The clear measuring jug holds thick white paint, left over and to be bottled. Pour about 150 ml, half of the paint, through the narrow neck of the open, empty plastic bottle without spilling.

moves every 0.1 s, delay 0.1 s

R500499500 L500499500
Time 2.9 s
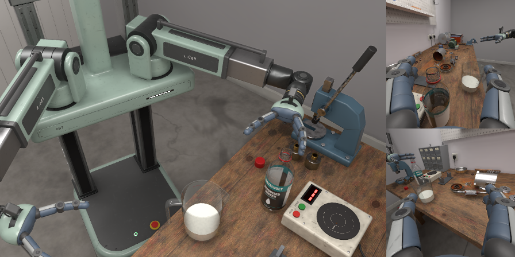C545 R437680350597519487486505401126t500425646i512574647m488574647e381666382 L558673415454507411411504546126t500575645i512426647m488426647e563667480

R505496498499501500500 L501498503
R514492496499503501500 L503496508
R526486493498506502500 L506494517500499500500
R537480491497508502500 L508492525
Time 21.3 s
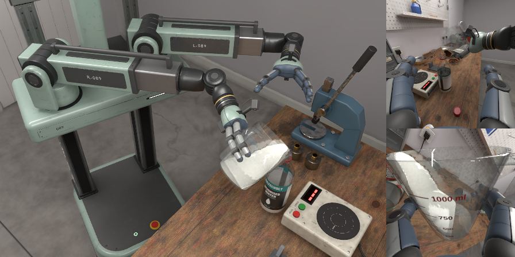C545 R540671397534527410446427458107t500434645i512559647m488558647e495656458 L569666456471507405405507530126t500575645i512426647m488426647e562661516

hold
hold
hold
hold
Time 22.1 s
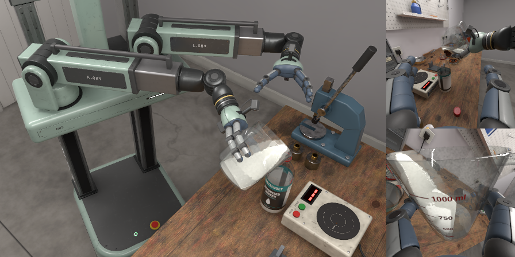C545 R540671397534526410446427458107t500434645i512559647m488558647e495656458 L569666456471507405405507530126t500575645i512426647m488426647e562661516

R495502499501501497500
R492505498502502495500
R487510496503503491500
R485512495504504489500
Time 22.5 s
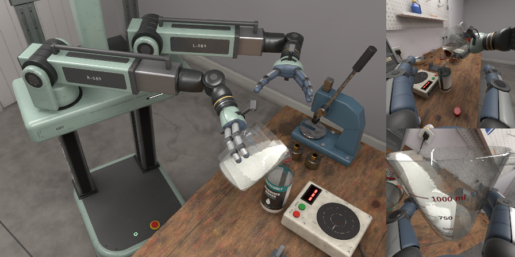C545 R539672397534526410443429458107t500434645i512559647m488558647e494657458 L569666456471507405405507530126t500575645i512426647m488426647e562661516

R482516494505505487500
R480519493506505486500
R477521492506506484500
R476524492506507483500
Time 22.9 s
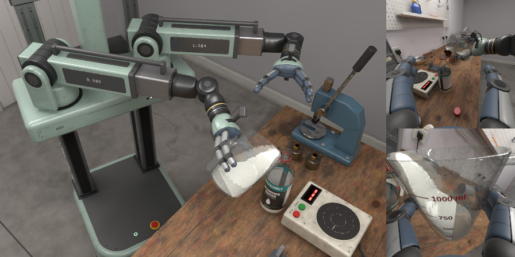C545 R534678395533526409432440458107t500434645i512559647m488558647e489661457 L569666456471507405405507530126t500575645i512426647m488426647e562661516

R475525492505508482500
R475526492505508482500
R475527492505508482500
R475529492505508483500
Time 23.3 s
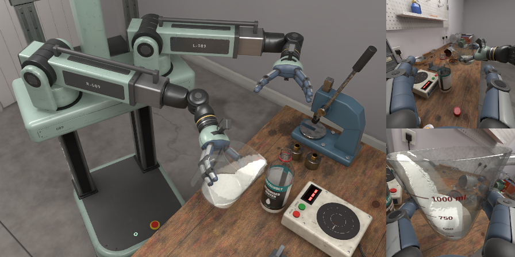C545 R526687393531524408417459461107t500434645i512559647m488558647e483669456 L569666456471507405405507530126t500575645i512426647m488426647e562661516

R475531492504508483500
R476533492504508483500
R477536493503508483500
R479538493503508484500
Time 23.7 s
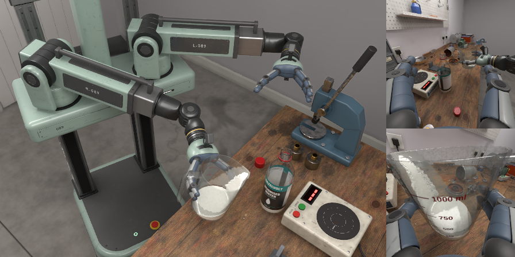C545 R517697390527523407408479468107t500434645i512559647m488558647e477678455 L569666456471507405405507530126t500575645i512426647m488426647e562661516

R483538495502507487500
R488536496502505490500
R492532497501503494500
R495527498
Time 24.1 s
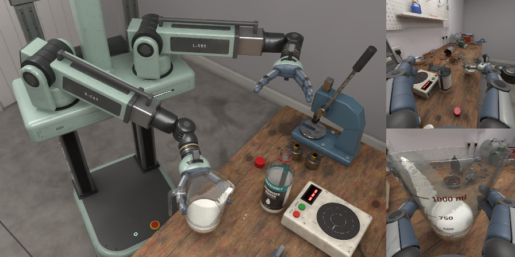C545 R511710389523520405403496475107t500435645i512559647m488558647e474690455 L569666456471507405405507530126t500575645i512426647m488426647e562661516

R497519499500501499500
R499513500
hold
R500502500501500500500
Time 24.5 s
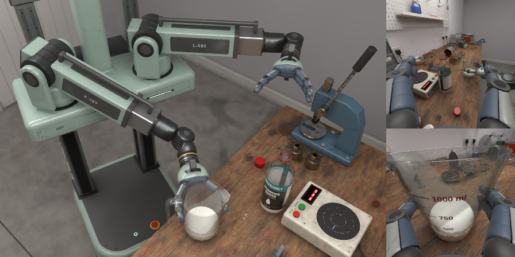C545 R510719388522520405403499477107t500435645i512559647m488558647e474697454 L569666456471507405405507530126t500575645i512426647m488426647e562661516

hold
hold
hold
Rt500521502i500483501m500484501
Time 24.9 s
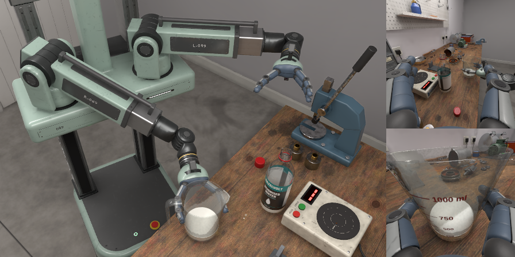C545 R510719388522520405403499477107t500435645i512559647m488558647e474697454 L569666456471507405405508530126t500575645i512426647m488426647e562661516

Rt500499500i500500501m500500501
Rt500498500i500502500m500502500
R499500500t500496500i500504500m500504500
Rt500492500i500510500m500510500
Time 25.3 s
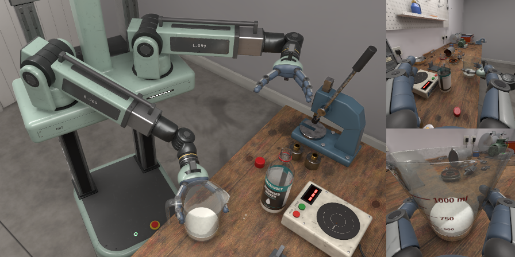C545 R510719388522521405403499477111t500433645i512562647m488560647e474697454 L569666456471507405405508530126t500575645i512426647m488426647e562661516

Rt500492500i500514499m500512500
Ri500509500m500511500
Rm500505500
R500499499t500500501
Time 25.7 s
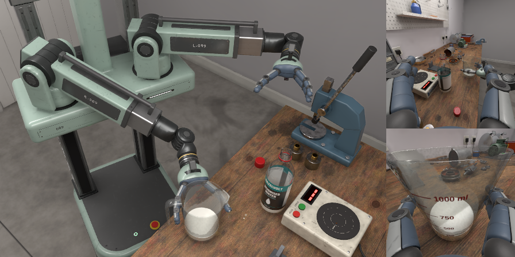C545 R510719388522521405403499477126t500424645i512575646m488573647e474697454 L569666456471507405405508530126t500575645i512426647m488426647e562661516

Ri500499500
R499499502500500499500
R498499506t500501500
R498498513
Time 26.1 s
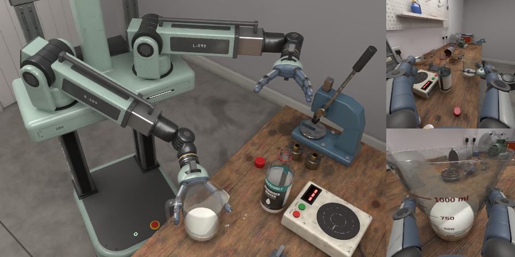C545 R510719388522521405403499477126t500424646i512574647m488574647e474697454 L569666456471507405405508530126t500575645i512426647m488426647e562661516

R497496520
R496494527
R496493534501500500500
R495491537
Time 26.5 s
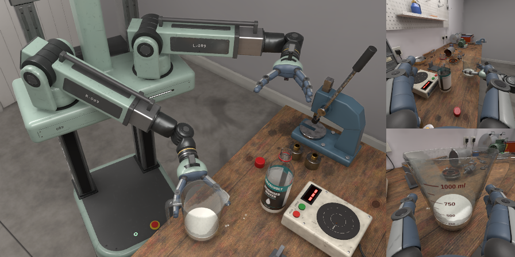C545 R509718395523520405403499477126t500425646i512574647m488574647e473696459 L569666456471507405405508530126t500575645i512426647m488426647e562661516

R495490539502500500500
R495489536502500500500
R496489532502500500500
R497491525502501500500
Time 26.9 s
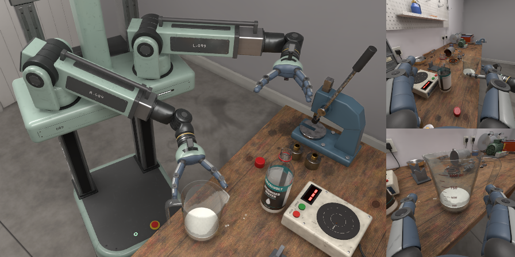C545 R508715408523522405403500477126t500425645i512574647m488574647e471693470 L569666456471507405405508530126t500575645i512426647m488426647e562661516

R498492518
R498495511
R499497505501500500500
hold
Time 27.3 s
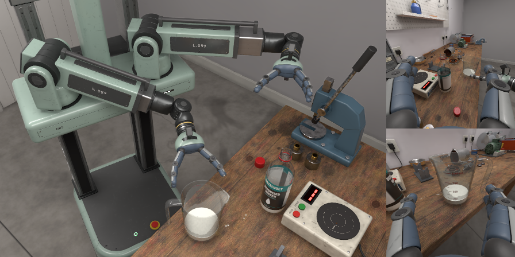C545 R507713415522524405403500477126t500425645i512574647m488574647e470690475 L569666456471507405405508530126t500575645i512426647m488426647e562661516

hold
hold
hold
hold
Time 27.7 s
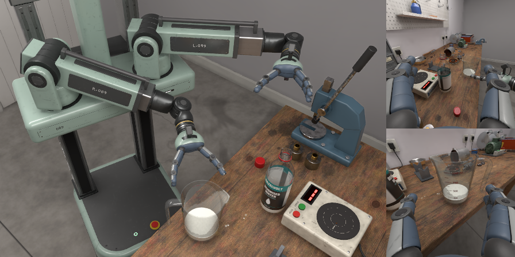C545 R507713416522524406403501477126t500425645i512574647m488574647e470689476 L569666456471507405405508530126t500575645i512426647m488426647e562661516

hold
hold
hold
hold
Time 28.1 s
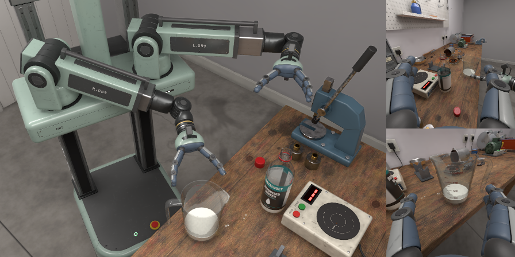C545 R507713416522524406403501477126t500425645i512574647m488574647e470689476 L569666456471507405405508530126t500575645i512426647m488426647e562661516

hold
hold
hold
hold
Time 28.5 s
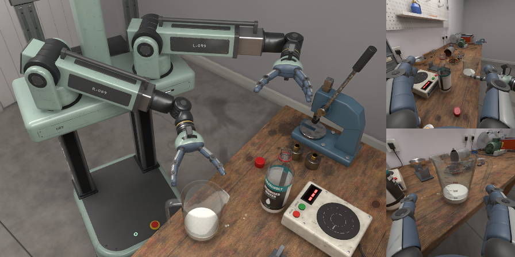C545 R507713416522524406403501477126t500425645i512574647m488574647e470689476 L569666456471507405405508530126t500575645i512426647m488426647e562661516

hold
hold
hold
hold
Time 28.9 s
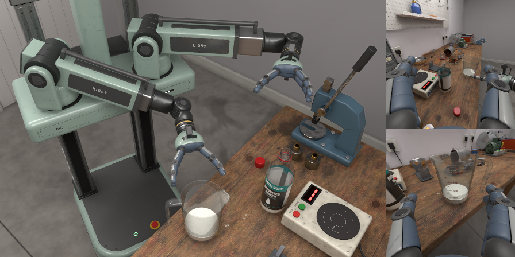C545 R507713416522524406403501477126t500425645i512574647m488574647e470689476 L569666456471507405405508530126t500575645i512426647m488426647e562661516

hold
hold
hold
hold
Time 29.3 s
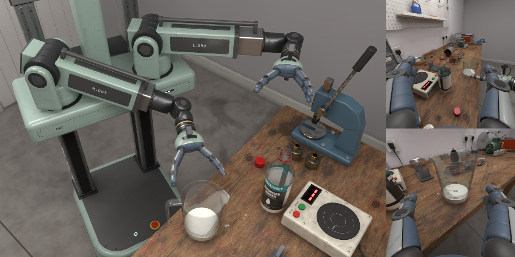C545 R507713416522524406403501477126t500425645i512574647m488574647e470689476 L569666456471507405405508530126t500575645i512426647m488426647e562661516

done
